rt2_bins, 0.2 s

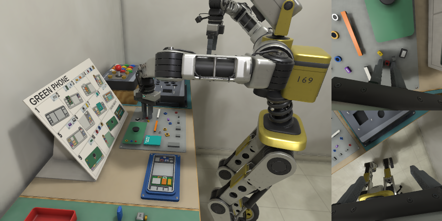R 299 -165 272, 0 0 -100, 0 -100 0, 110. L 504 134 14, 0 0 -100, 99 -15 0, 19. Base. Camera 118 894 496, 32 -82 -47, -93 -37 2

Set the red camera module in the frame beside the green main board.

0 128 128 128 128 128 128 0 128 128 128 128 128 128 255 128 128 128
